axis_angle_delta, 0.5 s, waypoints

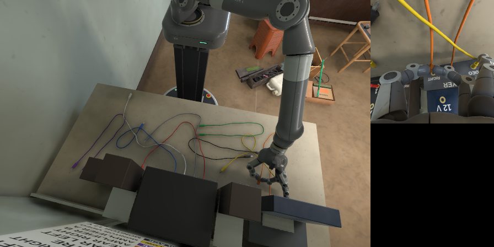R 637 470 42, 58 -5 -81, 26 96 13, 4, tips 0 -17 158, 30 111 167, 0 10 160, -30 111 167. Base. Camera 817 158 863, -42 -10 -90, -22 98 0

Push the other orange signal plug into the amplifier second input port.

position: -3.9 -8.3 6.5; rotation: 0.23 -0.06 0.97 4.3; gripper: 0.0; thumb: 0.0 1.0 -0.5; index: 0.0 -1.1 0.7; middle: 0.0 -1.7 -1.0; ring: 0.0 -1.1 0.7
base: 0.0 0.0 0.0
